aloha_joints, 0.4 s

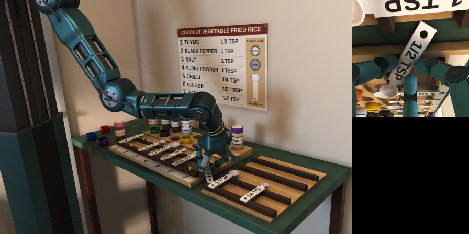R joints 6 24 67 32 -79 155, 488 46 39, -37 27 -89, -86 -45 23, 20, tips 0 -27 152, 12 7 152, -12 7 152. Torso joints 811. Base. Camera 703 -850 479, -30 91 -28, 95 29 -7
[0.109, 0.427, 1.168, 0.556, -1.373, 2.700, 0.13, 0.000, -0.027, 0.152, 0.012, 0.007, 0.152, -0.012, 0.007, 0.152, 0.811, 0.000, 0.000, 0.000]

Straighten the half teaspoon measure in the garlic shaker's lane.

[0.105, 0.430, 1.158, 0.552, -1.370, 2.703, 0.14, 0.000, -0.026, 0.153, 0.013, 0.008, 0.154, -0.013, 0.008, 0.154, 0.811, 0.000, 0.000, 0.000]
